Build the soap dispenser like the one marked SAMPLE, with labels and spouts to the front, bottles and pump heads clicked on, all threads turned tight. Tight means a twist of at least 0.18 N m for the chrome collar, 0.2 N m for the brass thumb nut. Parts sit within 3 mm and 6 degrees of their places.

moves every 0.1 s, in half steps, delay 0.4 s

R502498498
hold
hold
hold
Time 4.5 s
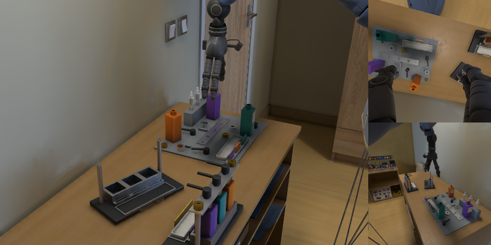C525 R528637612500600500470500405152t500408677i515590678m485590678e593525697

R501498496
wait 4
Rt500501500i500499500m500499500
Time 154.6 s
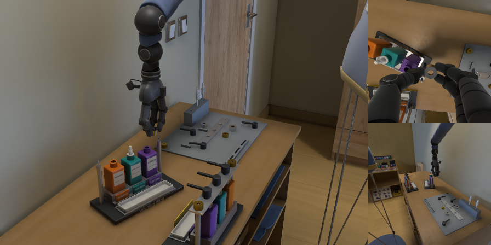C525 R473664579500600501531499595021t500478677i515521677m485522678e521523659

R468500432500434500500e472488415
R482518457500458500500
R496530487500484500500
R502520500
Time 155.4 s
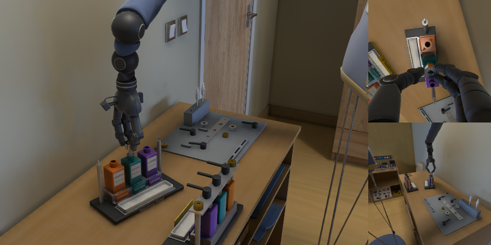C525 R459663552500600501444499583021t500478677i515521677m485522678e509517628

R503496496
hold
hold
hold
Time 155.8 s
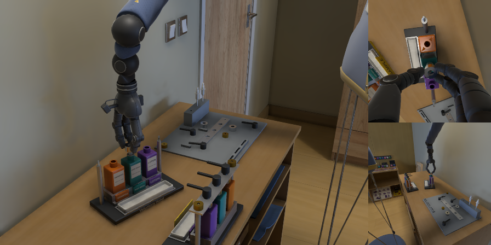C525 R459665553500600501444499583021t500478677i515521677m485522678e509518628

Ri500493498m500489496
hold
hold
R502498498
R504500499502500502500
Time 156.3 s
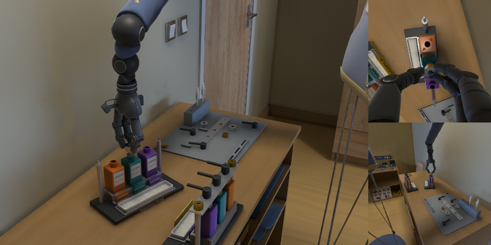C525 R459665553500600501444499583021t500478677i515521677m485522678e509518628

R504502499
R503504496
R503506496
R502508498
R502508498
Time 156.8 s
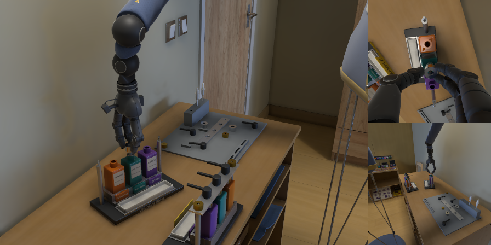C525 R459665553499600501445498583021t500478677i515521678m485522678e509518628

R502506498
R504504499
R504502499
R502502498
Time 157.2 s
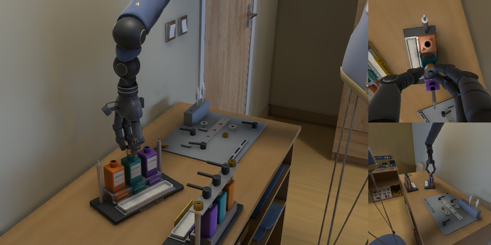C525 R459667552499600502445498583021t500478677i515521678m485522678e509519627

R502504498
R502506498
R502506498
R502506498
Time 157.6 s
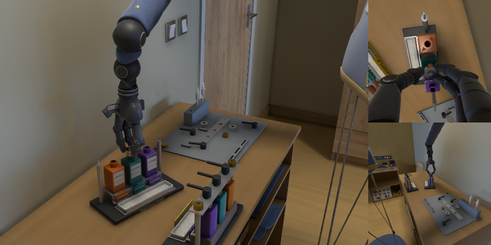C525 R460668553499600502445498583021t500478677i515521678m485522678e509520627

R502506498
R502494498
hold
hold
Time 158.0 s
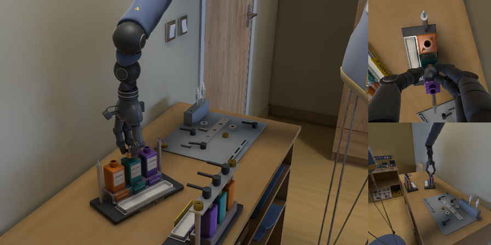C525 R460670553499600502445498583021t500478677i515521678m485522678e508522627

hold
hold
hold
R502496498500514500500
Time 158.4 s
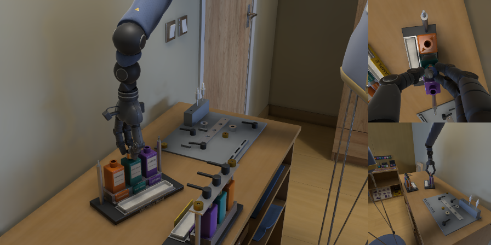C525 R459671552499600502444498583021t500478676i515521678m485522678e508522627

R500496498500532500500
R500496498500562500500t500509497i500494498
R500496500500590500500
R498496500502600500500
R498496500502600500500i500495498
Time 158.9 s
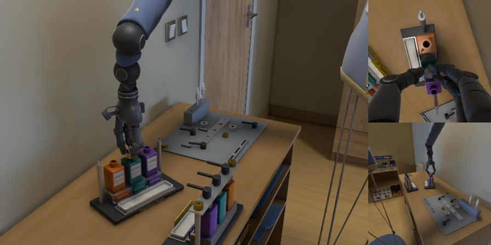C525 R459670552499600501451498587021t500478676i515521678m485522678e508522627

R500498500500600502500m500490497
R500498500500598502500
R500496502502600500500
R500498502502600500500e501530504
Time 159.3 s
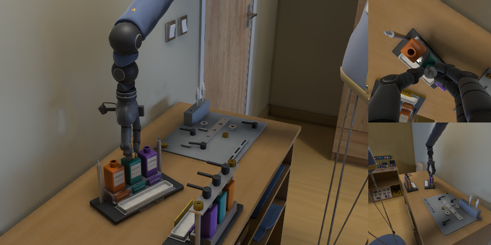C525 R459671553501600502515498599021t500477677i515521678m485522678e509530631

R500498502500598500500
R502496502500598500500
R502496502500600500500
R504498503500600500500e506530513
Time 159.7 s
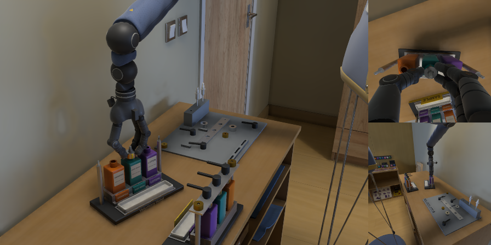C525 R459671553501600501579498561021t500477677i515520678m485522678e510539635

R504498503500598500500
R504496501502594500500
R504496501502594500500
R506498501500596500500
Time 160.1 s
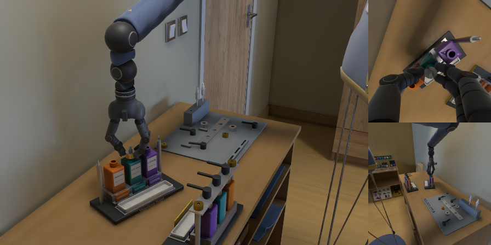C525 R459671554502600499599498489021t500477677i515521678m485522678e512545639

R506498499500594500500e509528509
R506498499500594500500
R507498497500596500500
R507496497500594500500e506526503
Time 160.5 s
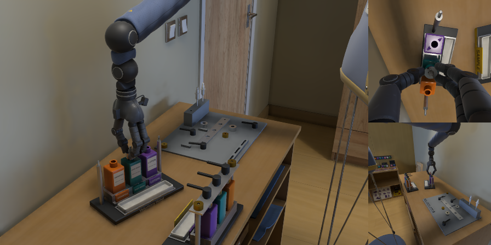C525 R459671554501600499567499426021t500478676i515521678m485522678e513552641

R507496497500594500500
R505498497500594500500
R505496495500594500500
R505496495500596500500e503520496
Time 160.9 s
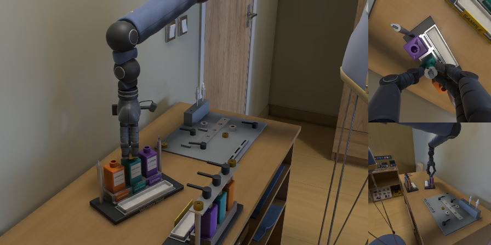C525 R460671554500600498501498400021t500478676i515521677m485522678e515558644

R505498495500594500500
R503496494500592500500
R501496494500594500500
R503496494500586500500e501518492
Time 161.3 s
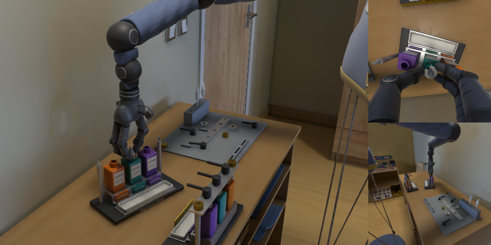C525 R460671554498600499434498425021t500477677i515521677m485522678e516563644

R503496494500552500500
hold
hold
Rt500508498i500496499m500489496
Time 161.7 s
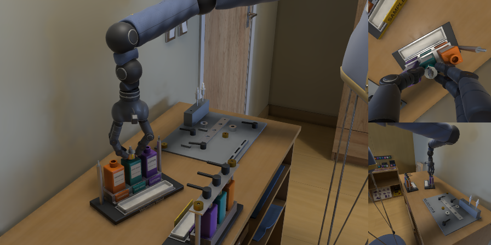C525 R460671553498600500401498486021t500478676i515521677m485522678e517568643

R500498498500496498500t500504499i500498499m500495498e496490497
R500498498499486496500t500499500i500501500m500501500e493482495
R502498498500454498500t500499500i500502500m500502500
R502498500500420500500t500498499i500503500m500503500
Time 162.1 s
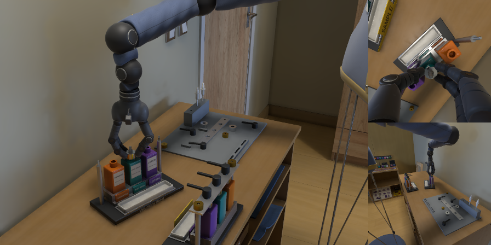C525 R460671553498600500400498501021t500478676i515521677m485522678e517569643

R502498502500406500500e496482499
R502496502500402500500t500499500
R502498500500404500500t500499500e494476497
R500496500500404500500
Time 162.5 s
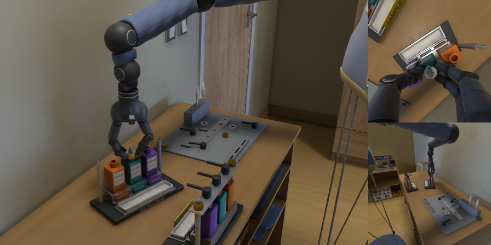C525 R460671553500600500403500477025t500476677i515522678m485524678e516565642

R500496500500404500500
R500498500500404500500i500501500
R500496498500406500500e493474493
R500496498500404500500
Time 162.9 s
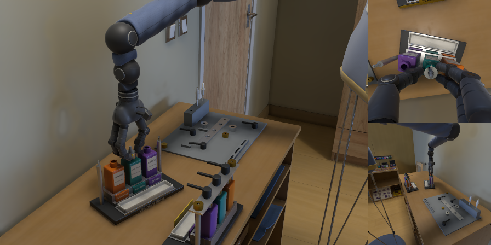C525 R460671554500600500444500417028t500474676i515524678m485525678e515560642

R500496498500404502500
R500498498500406500500
R498496500502404500500e494472489
R498496498500404500500
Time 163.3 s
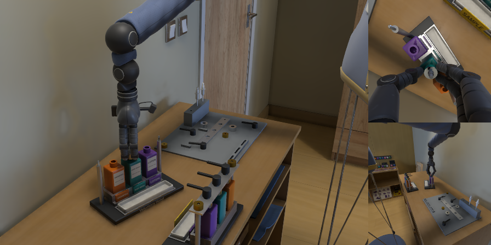C525 R459671554500600500515500401029t500474676i515525678m485525678e514555642

R503496496500404500500
R501496496500402502500e495470491
R503498496500404500500
R503496496500404500500
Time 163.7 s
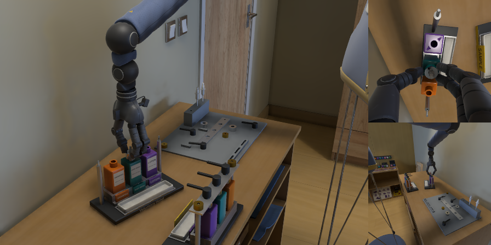C525 R459671554500600500577500436029t500474676i515525678m485525678e512549640

R503498496500402500500
R503496496500400500500e491464482
R503496494500400500500
R503496494500400500500
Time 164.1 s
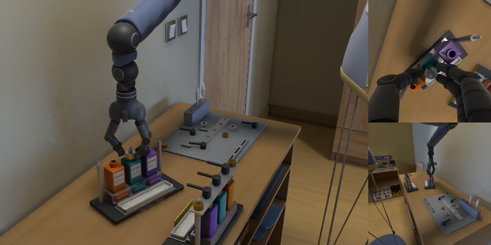C525 R459671554500600500600500505029t500474676i515525678m485525678e511542638

R507498497500398500500
R504496499500400500500
R504496499500402500500e495466477
R504496499498400500500
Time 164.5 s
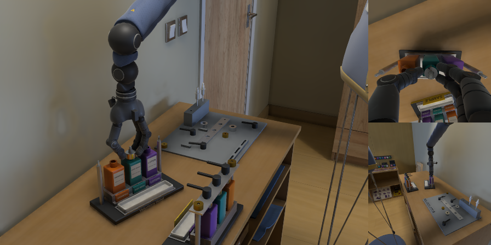C525 R458671553500600500568500573029t500474676i515525678m485525678e510534634

R506496499498400500500
R506496499500404500500
R504496499500438500500
hold
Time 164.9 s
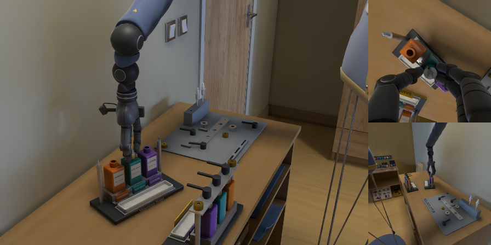C525 R459671553500600500498500600029t500474676i515525678m485525678e509527630

hold
hold
R500496498500504500500t500504500i500496500m500496500
R501496496500506500500
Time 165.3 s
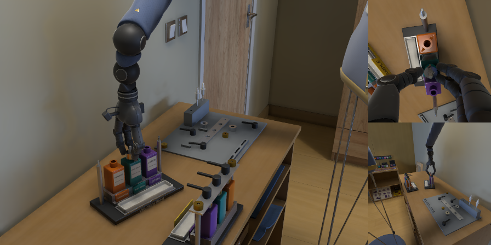C525 R460671553500600500445500583029t500474676i515525678m485525678e508520626

R503498496500514502500t500504500m500496500e499524508
R502498498502528502500t500499500i500500501m500500501e501540520
R500498498500558500500t500503499i500498500m500497499
R500498498500586500500t500507497i500495498m500494498
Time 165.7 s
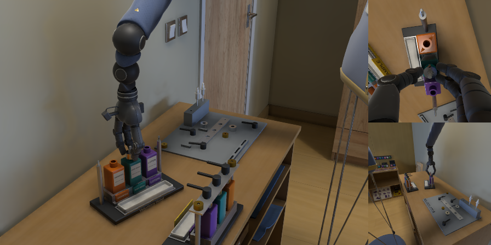C525 R459671553500600499446501584026t500475676i515524678m485524678e508520626

R500498498500598500500t500510496i500493497m500492497
R500498498500598500500
R498498500500598500500t500509497
R500498500502598500500
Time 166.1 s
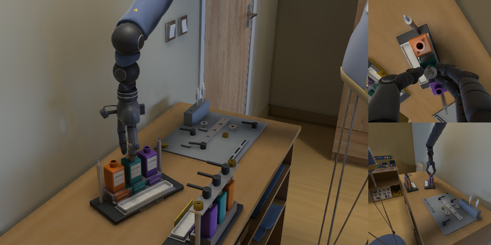C525 R459671553500600500477500597024t500476677i515522678m485523678e509526630

R500496500502594500500
R500496500500588500500e502510502
R500498500500586500500
R500496500502590500500
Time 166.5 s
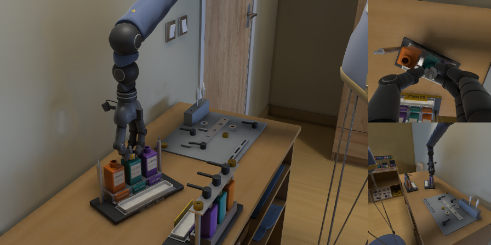C525 R459671553500600500550500587021t500477676i515521677m485522678e510535635

R502496502502596500500
R502498502500598502500e506532513
R502498502500600502500
R504496501500598500500
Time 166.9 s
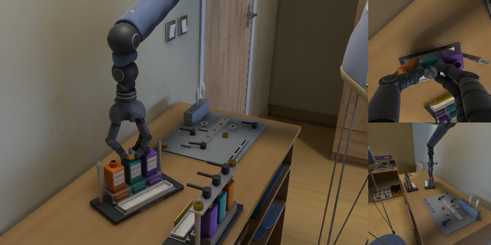C525 R458672553500600500594500535021t500478676i515521677m485522678e510539636

R504496501500598500500
R504498501500596500500e504528503
R504498501500596500500
R504496499500594500500
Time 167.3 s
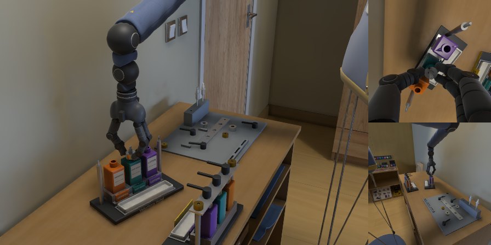C525 R459672554499600500592500461021t500478676i515522677m485522678e512546639

R504496499500594500500
R505498497500596500500e504526501
R505496497500594500500
R505496497500594498500
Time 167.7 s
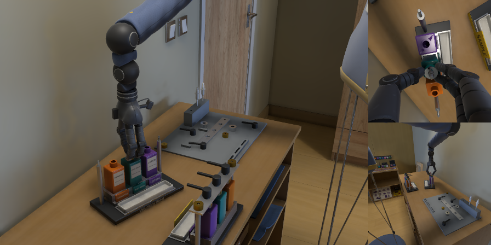C525 R459672554500600500542500409021t500478676i515522677m485522678e513553641

R503496496500594498500
R503496496502594500500e503524494
R503496494502594500500
R503496494500594500500
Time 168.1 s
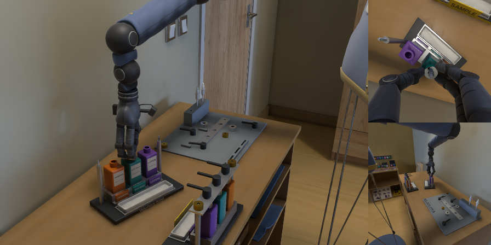C525 R460672554500600500472500404021t500478676i515522677m485522678e515559643

R503498494500594502500e504522499
R501496496500592500500
R501496496500566500500
hold
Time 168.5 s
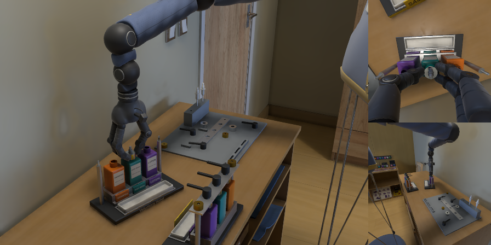C525 R460672554500600500415500447021t500478676i515521677m485522678e516564642

hold
R502496498500496500500t500508498i500495499e496486499
R502496498500486500500t500503499i500498499m500497499e492470499
R502496500500456500500t500499500i500501500m500501500e490464497
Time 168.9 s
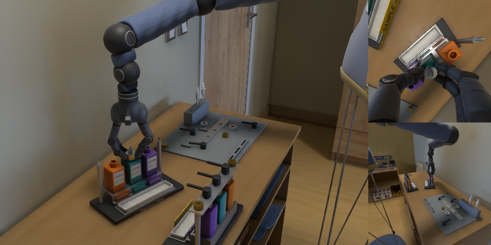C525 R460672553500600500400500500021t500478676i515521677m485522678e517568642

R502496500500424500500t500498500i500502500m500502500
R502496500500408502500m500502500
R502496500500404500500e494476497
R502498502500404500500
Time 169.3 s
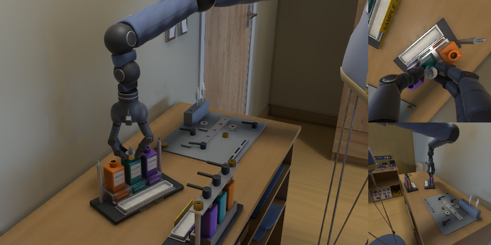C525 R460672553500600500400500492022t500477676i515522677m485522678e516565642

R502498500500404500500
R502496500500404500500e493474493
R500496500500404500500
R498496498500404500500
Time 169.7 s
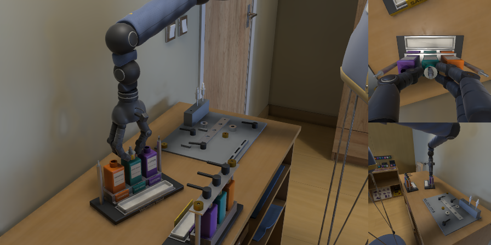C525 R460672554500600500429500430026t500475676i515524677m485524678e514559642

R500498500500406500500i500498500e495476493
R500496500500404502500i500499500
R500496498500404500500
R500496498500404500500e491472482
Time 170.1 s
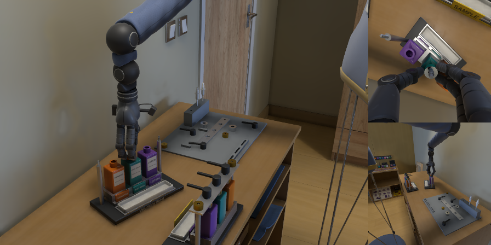C525 R459672554500600500495500400027t500475676i515524678m485524678e513553641

R500498498500404500500
R500496498500406502500
R502498498500408502500
R503496496500412500500
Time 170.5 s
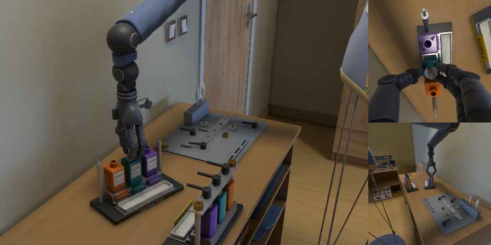C525 R459672554500600500564500423026t500475676i515524678m485524678e512547640

R501496496500414500500m500498500
R501496496500408500500
R503496496500402500500
R505496495500400502500m500498499
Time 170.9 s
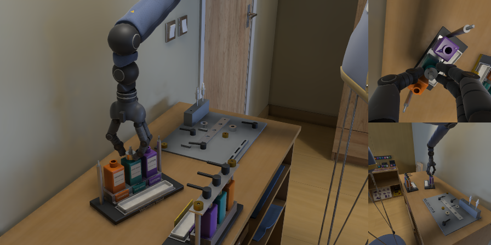C525 R459672554500600500599500483026t500475676i515524678m485525678e511540637

R505498497500400502500
R505496497500400500500
R505496497500400500500m500501500e494464473
R504496499500402500500m500501500
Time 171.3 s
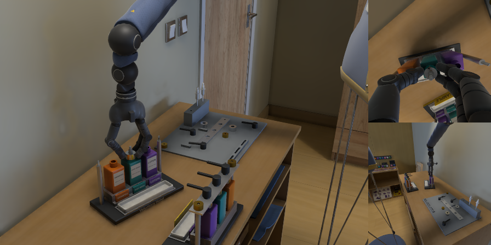C525 R458672553500600500585500552026t500475676i515524678m485524678e510534634

R504496499500400500500t500501499
R506496499500400500500
R506496499500400500500
R504498499500422500500
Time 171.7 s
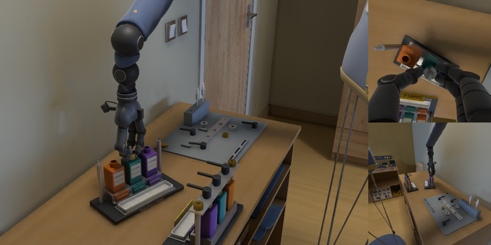C525 R459672553500600500525500597026t500475676i515523678m485523677e509527630

R502496500500464500500t500501500
hold
hold
R502498498
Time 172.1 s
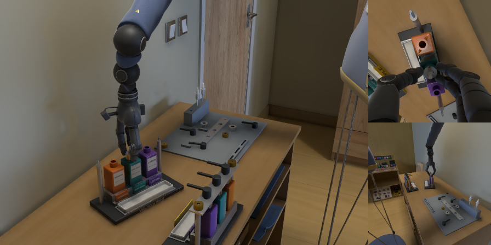C525 R459672553500600500452500588026t500475676i515523678m485524677e508518625

Rt500502500
Rt500499501i500497501m500498501
R502498498500502500500t500498501i500496501m500497501
R502498498500508500500i500496500m500496500e499522508
R502498498500516500500i500500499m500495500e500536516
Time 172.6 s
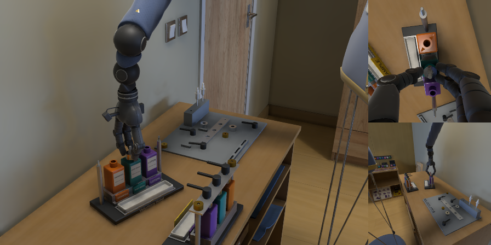C525 R460672553500600500445500583026t500475676i515523678m485524677e508517624

R502498498500528500500m500495500
R501496496500558500500t500504499i500496499m500498499
R501496496502584500500t500508498i500493499m500496498
R501498496502594500500t500509497i500492498m500495497
R500498498500598502500t500509497i500493498m500493497
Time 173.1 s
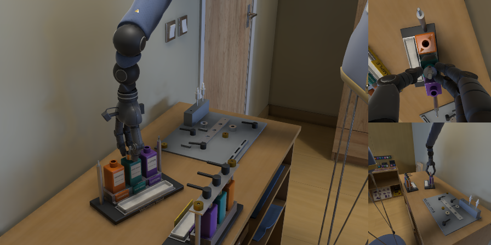C525 R459672553500600500450500587025t500473677i515521678m485521678e508520626

R498498498500598502500
R498498500500600500500i500493498
R498496500500598500500e502536512
R498496500500598500500
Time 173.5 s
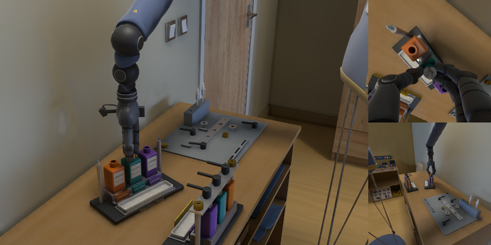C525 R459672553500600500505500600022t500476676i515520678m485520678e509527630

R500498500502594500500e502522502
R500496502502588500500
R500496502500586500500e501526506
R500498502500592502500
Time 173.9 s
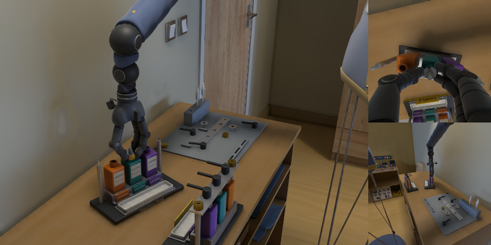C525 R459672553500600500572500569021t500476676i515520678m485520678e510536635

R500496502500596502500
R502496502500598500500e503532505
R502496502500600500500i500491497m500492498
R502498502500600500500
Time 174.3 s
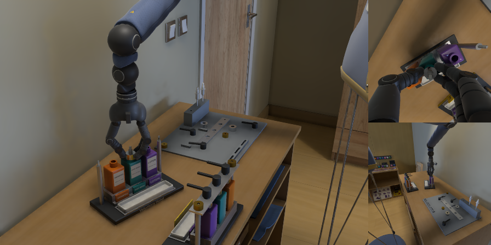C525 R459672553500600500600500507021t500476676i515520678m485521678e511541637

R502496502502598500500
R502496502502596500500e504526503
R502496500500596500500
R504496501500596500500
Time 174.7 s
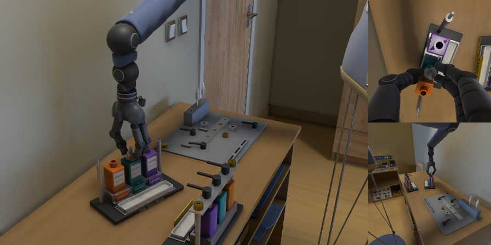C525 R459672554500600500578500437021t500477676i515520678m485521678e512548639

R502496500502594500500t500506498i500493497m500489496e504524501
R502498498500500500500
Ri500497498m500486495
Ri500498499m500489497
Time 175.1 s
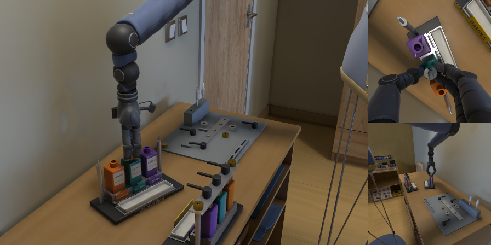C525 R460672554500600500515500401021t500477676i515519678m485522679e514554641

Ri500497499m500491498
hold
Rm500490497
R498496500t500502499i500498499m500495498
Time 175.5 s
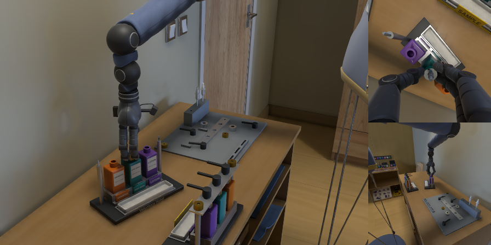C525 R460673554501600499496500400020t500478676i515516677m485523678e514556642

R494496499502496502500t500499500i500500499m500500499e494486489
R494496499504492503500t500498500i500502500m500501500e492476487
R494494499502488502500t500498500i500502500m500502500e493476491
R496496499500480500500t500498500
R496496499500468500500t500499500
